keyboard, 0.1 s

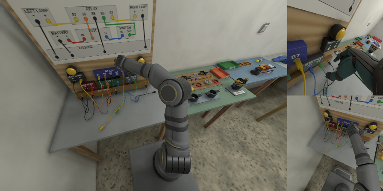R -77 430 585, -22 93 28, 78 0 62, 25, tips 13 13 104, 13 66 105, 5 37 62. Base. Head -15 48. Camera 669, 0 74 67, 100 0 0

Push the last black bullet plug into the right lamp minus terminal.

> d8 f1 k2 q3 l2
